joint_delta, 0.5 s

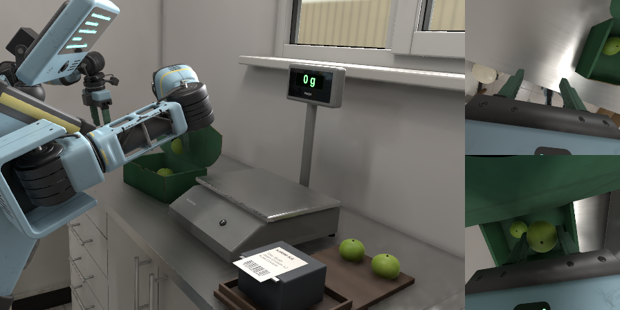R joints 140 10 -94 81 -84 89 -110, 563 -4 144, 25 0 -97, -1 -100 0, 51. L joints 153 60 -99 116 -74 96 -125, 454 292 170, 17 0 -99, 0 -100 0, 69. Torso joints 380. Base. Camera -229 -1063 464, 67 70 -25, 73 -68 5

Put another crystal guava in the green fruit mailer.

R438510463549441441541497 L500501500500500500500500 B500500500
